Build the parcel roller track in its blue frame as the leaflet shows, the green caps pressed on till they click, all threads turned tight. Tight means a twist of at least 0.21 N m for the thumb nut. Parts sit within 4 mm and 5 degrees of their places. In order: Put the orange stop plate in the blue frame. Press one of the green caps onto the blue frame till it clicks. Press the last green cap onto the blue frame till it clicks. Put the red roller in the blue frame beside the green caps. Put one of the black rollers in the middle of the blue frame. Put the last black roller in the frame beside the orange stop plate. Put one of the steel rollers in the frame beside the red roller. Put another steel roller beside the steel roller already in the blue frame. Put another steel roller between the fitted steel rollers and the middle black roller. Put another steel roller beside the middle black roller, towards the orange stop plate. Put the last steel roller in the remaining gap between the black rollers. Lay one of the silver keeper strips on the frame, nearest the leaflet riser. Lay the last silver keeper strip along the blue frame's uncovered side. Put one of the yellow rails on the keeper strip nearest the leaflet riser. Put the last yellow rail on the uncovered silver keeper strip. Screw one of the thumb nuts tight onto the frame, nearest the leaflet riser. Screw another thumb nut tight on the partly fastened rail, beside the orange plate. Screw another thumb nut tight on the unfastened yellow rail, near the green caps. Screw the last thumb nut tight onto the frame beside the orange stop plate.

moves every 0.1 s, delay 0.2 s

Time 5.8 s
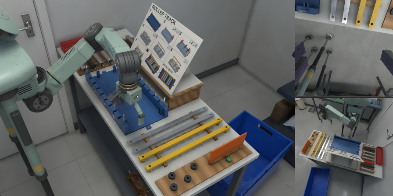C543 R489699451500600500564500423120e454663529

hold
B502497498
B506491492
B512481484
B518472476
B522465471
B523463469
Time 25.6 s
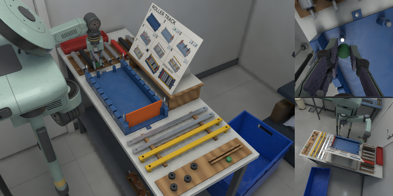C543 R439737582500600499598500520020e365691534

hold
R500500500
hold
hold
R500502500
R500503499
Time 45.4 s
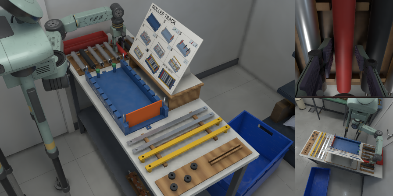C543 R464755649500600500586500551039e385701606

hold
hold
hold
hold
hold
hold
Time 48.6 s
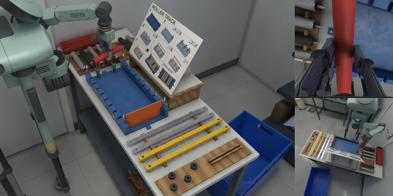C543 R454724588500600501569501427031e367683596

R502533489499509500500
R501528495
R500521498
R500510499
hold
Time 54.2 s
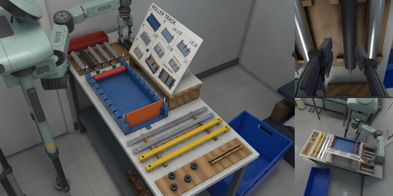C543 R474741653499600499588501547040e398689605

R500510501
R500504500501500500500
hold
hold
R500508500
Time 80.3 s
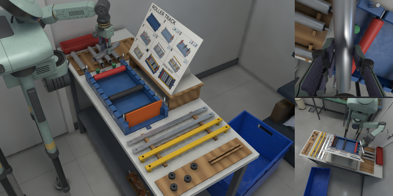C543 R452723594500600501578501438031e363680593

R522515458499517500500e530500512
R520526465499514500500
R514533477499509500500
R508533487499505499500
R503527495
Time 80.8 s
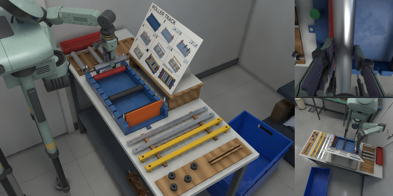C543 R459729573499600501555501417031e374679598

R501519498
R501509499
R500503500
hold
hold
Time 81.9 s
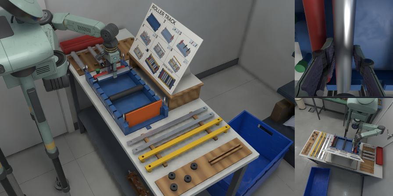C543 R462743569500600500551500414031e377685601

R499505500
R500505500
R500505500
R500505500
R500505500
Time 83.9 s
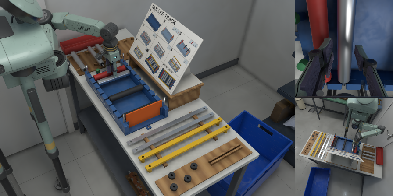C543 R461740570500600501555500416040e376684600

R496498531501481500500
R496499531500481500500
R496500531500481500500
R497500531500481500500
R497500531501481500500
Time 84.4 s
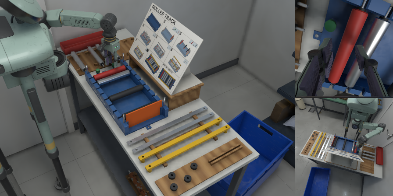C543 R459737586500600500579500438040e370682597

R496500531501481500500
R496500530501482500500
R496500530500482500500
R496500531500481500500
R496500531501481500500
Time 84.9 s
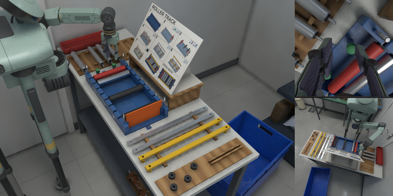C543 R457737602500600500595500468040e367681596

R497499530501481500500
R497499531501481500500
R497500531500482500500
R496501530500482500500
R496501531501481500500e506495501
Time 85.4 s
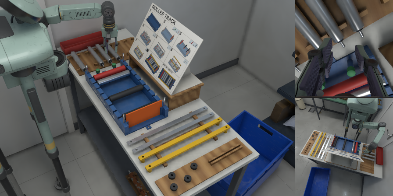C543 R456737618500600500600500502040e368681596

R496501531501481500500
R497503530501482500500
R497507528500483500500
R497513524500485500500
R497517519501488500500
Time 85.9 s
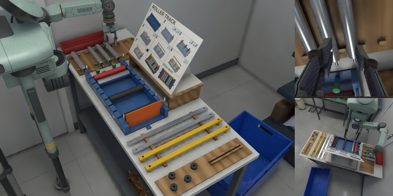C543 R453738634500600500594500535040e371680597

R499519511501493500500
R500516505501497500500
R500510501
hold
hold
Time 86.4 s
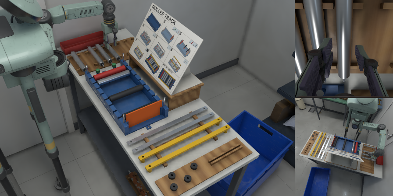C543 R453746642500600500586500551040e373684599

hold
R500508501
R500515501
R500518500
R500515499
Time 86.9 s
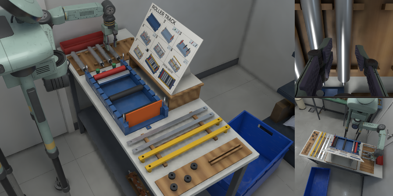C543 R452748642500600500586500551040e373684599

R500511500
R500508500
hold
hold
hold
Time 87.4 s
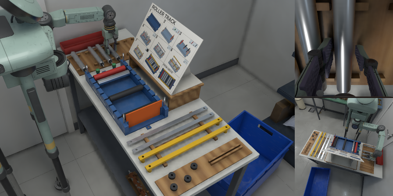C543 R452755642500600500586500551040e373688600

R500500500500499500480
hold
hold
hold
hold
hold
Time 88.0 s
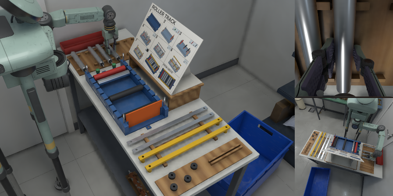C543 R452755642500600500586500552031e373688600

hold
hold
R500486500
R499473497500502500500
R497465486500506500500
R494466473500512500500
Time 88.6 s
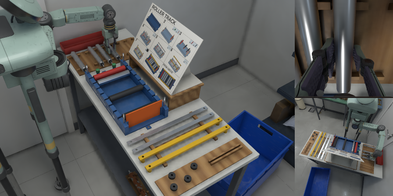C543 R453752642500600500586500552031e373687600

R492475462500516500500
R490486457499518500500
R491493456499519500500
R492494456499519500500
R493495457499519501500
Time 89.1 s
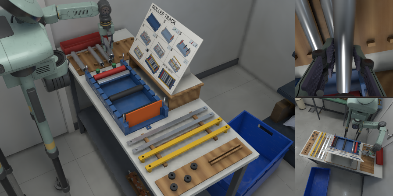C543 R449739626500600501596500529031e365680594

R494496457499519501500
R496496459499519500500
R498496460499519500500
R500497461499519500500
R503497462499519500500e500500500
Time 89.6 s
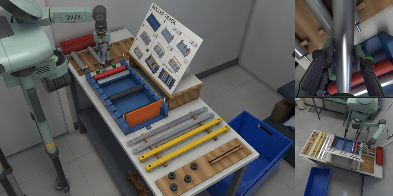C543 R446737604500600501600500495031e357679590

R505497463499520500500e505499502
R507497464500520500500e508498504
R510498466500519500500
R513498469499518500500
R516499471499519500500
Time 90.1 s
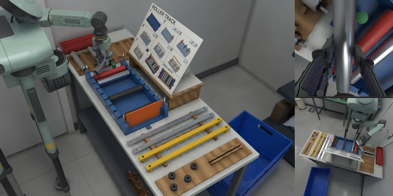C543 R448736585500600501592500461031e358679590

R519499472499519500500
R521499473500519500500
R523499474500519500500
R522501475500519500500
R521503476499517500500e532498509
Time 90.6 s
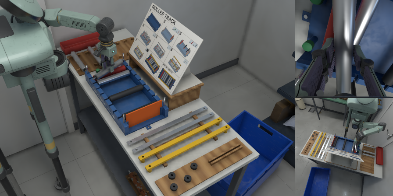C543 R456735571500600500577500436031e370679596

R518506479499516500500
R515509483500513500500
R509511489500508499500
R505513494500504499500
R502508498
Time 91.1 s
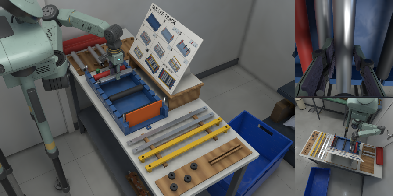C543 R467739559499600500553501415031e386679601

hold
hold
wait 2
R500500501
R500502501
R500504500
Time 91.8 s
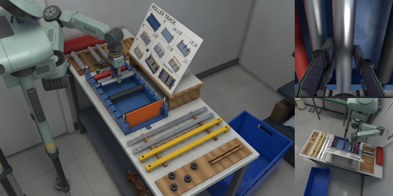C543 R468742559500600500551500414031e389680602

R499505500
R500505500
R500505500
R500505500
R500505500
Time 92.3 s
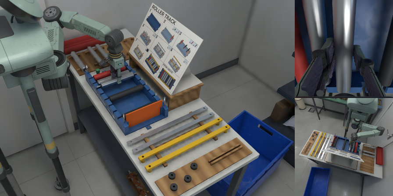C543 R468744559500600500551500414031e389681602

R500505500
R500506500
R500505500
R500504500
hold
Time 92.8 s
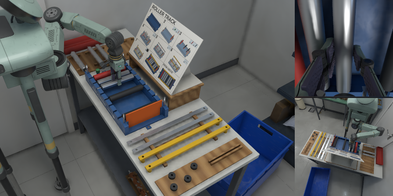C543 R468747559500600500552500414031e389682603

hold
hold
R500501500500500500510
R500501500500500500505
hold
hold
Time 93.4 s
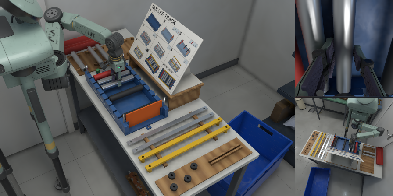C543 R468748559500600500551500414031e389683603

hold
hold
R500486501
R499474503500499500504
R495473512500493500500
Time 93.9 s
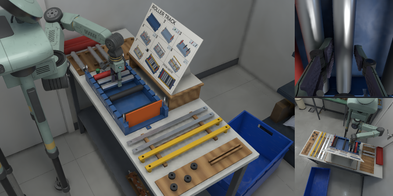C543 R468748559500600500551500414036e389683603

R492481522500487500500
R489488530500482501500e473494492
R489494532500481501500e474495492
R489498533500481500500e475498492
R489500532500481500500e478499493
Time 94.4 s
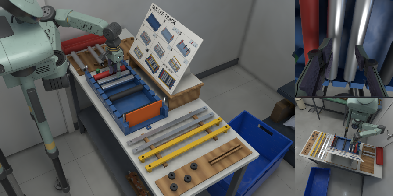C543 R465738567500600500564500423040e381679600

R489500532500481500500
R488500532500481500500
R488500532501481500500
R489500533501481500500
R490500532500482500500
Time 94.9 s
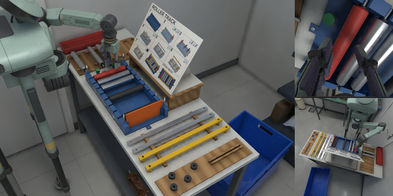C543 R459737583500600500586500450040e370679596

R489500532500481500500
R488500532500481500500
R489499532501482500500
R489500532501481501500
R489500532501481501500e496494495
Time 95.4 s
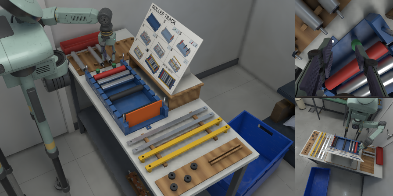C543 R453737600500600499598500481040e363679593

R489500532500481500500
R489499533500481500500
R489500532501481500500
R489501531501482500500
R489503530501482500500
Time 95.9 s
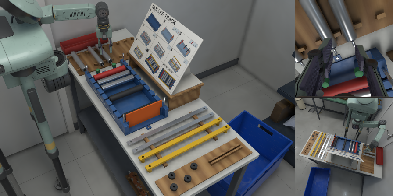C543 R447737617500600499599500516040e361678591

R490507530500483500500
R492513526501485500500
R493517520501488500500
R496518512501493500500
R498516505
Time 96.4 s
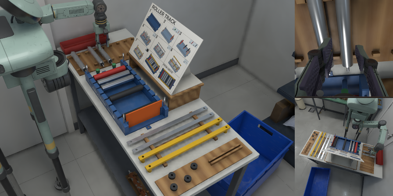C543 R442739631500600499590500543040e361679592

R500510501
R500503500
hold
hold
R500508500500499500500
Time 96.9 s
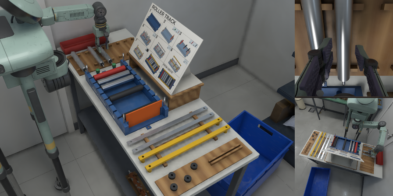C543 R441747636500600500586500551040e361682593

R500516499
R500518499
R500515500
R500511500
R500508500
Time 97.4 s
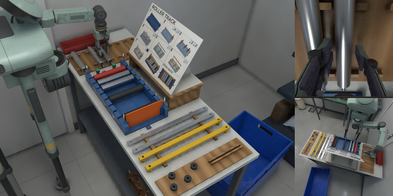C543 R441752635500600500586500552040e361684594

hold
hold
hold
R500500500500500500480
hold
hold
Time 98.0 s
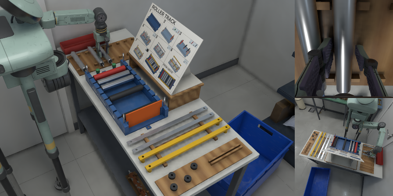C543 R441755635500600500586500552040e361686594

hold
hold
hold
hold
hold
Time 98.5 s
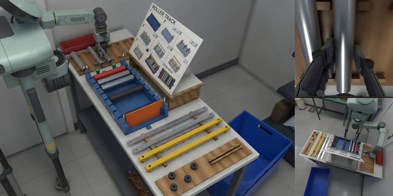C543 R441755635500600500586500552031e361686594

R500486500
R499473497500501500500
R499464485500506500500
R499466471500512500500
R498475461500516500500
R497486456499518500500
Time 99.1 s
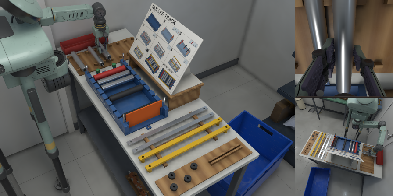C543 R441744631500600500588500547031e360682592

R498493453499519500500
R500495455499519500500e489495491
R501496455499520500500
R502495456499519501500
R504496456499519501500
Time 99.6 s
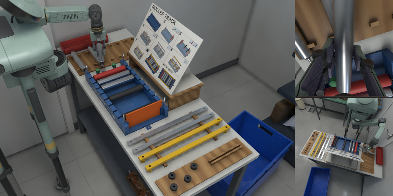C543 R440738609500600501599500516031e353678586

R506496458499519500500
R508497459499520500500
R510497461499519500500
R513497463499519500500
R515498464499519500500
